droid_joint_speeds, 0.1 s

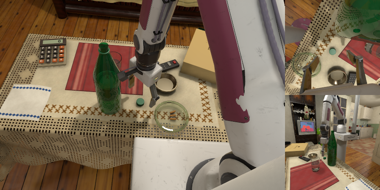R joints -25 48 122 1 10 -112, 399 179 76, 1 1 -100, 69 73 2, 106. Camera -49 209 743, 55 -4 -83, 3 -100 7

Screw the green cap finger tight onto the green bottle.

[-0.01, 0.02, -0.01, 0.00, -0.01, 0.01, 0.26]
